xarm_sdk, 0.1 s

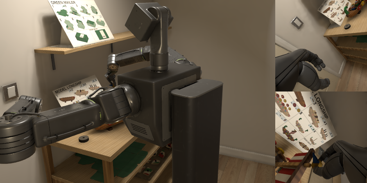R 702 -333 1115, -1 -43 -90, 100 -5 1, 5, tips 14 27 105, 14 51 106, 5 38 54, -9 36 48, -18 35 44. L 402 328 1095, 0 0 -100, -96 27 0, 27, tips 12 -19 104, 20 -59 105, 6 -59 105, -8 -34 55, -18 -33 50. Base. Camera -532 711 1574, 67 -68 -30, -72 -69 -4
right.set_servo_cartesian([701.5, -333.3, 1115.3, 179.3, 25.8, 86.6])
right.set_gripper_position(53)
right.move_thumb(13.7, 26.6, 104.6)
right.move_index(13.9, 50.6, 105.8)
right.move_middle(5.3, 37.8, 54.2)
right.move_ring(-8.7, 35.5, 48.1)
right.move_little(-18.2, 34.9, 43.8)
left.set_servo_cartesian([402.0, 328.1, 1095.2, -179.8, 0.2, -105.5])
left.set_gripper_position(281)
left.move_thumb(12.2, -19.4, 104.1)
left.move_index(19.7, -58.6, 105.4)
left.move_middle(5.6, -58.8, 104.9)
left.move_ring(-8.5, -34.1, 55.0)
left.move_little(-18.2, -32.6, 49.7)
base.move(0.0, 0.0, 0.0)

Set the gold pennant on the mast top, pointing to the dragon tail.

right.set_servo_cartesian([701.1, -333.6, 1113.2, 179.2, 25.9, 86.6])
right.set_gripper_position(0)
right.move_thumb(14.7, 35.0, 102.4)
right.move_index(14.9, 41.7, 102.9)
right.move_middle(5.3, 37.8, 54.1)
right.move_ring(-8.9, 34.8, 48.7)
right.move_little(-17.9, 35.0, 43.9)
left.set_servo_cartesian([401.7, 327.8, 1095.4, -179.8, 0.3, -105.5])
left.set_gripper_position(283)
left.move_thumb(12.1, -19.5, 104.1)
left.move_index(19.7, -58.7, 105.4)
left.move_middle(5.5, -58.4, 104.8)
left.move_ring(-8.5, -34.2, 55.2)
left.move_little(-17.9, -32.7, 49.7)
base.move(0.1, -0.2, 0.0)
